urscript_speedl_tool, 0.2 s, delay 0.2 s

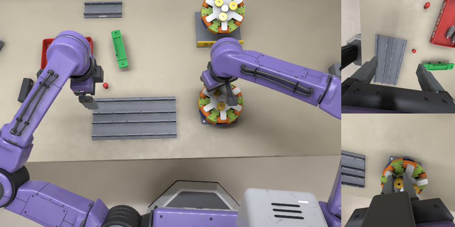R 137 863 337, 0 100 1, 90 0 43, 25. L -216 786 306, 0 100 0, -3 0 100, 94. Base. Camera 963, 0 96 29, 100 0 0

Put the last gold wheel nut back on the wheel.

speedl(in_tool([0.001, 0.009, 0.000, 0.00, 0.00, 0.71]), a=5) # right
rq_move(213) # right
speedl(in_tool([0.000, 0.000, 0.000, 0.00, 0.00, 0.00]), a=5) # left
rq_move(0) # left
set_base([0.000, 0.000, 0.00])
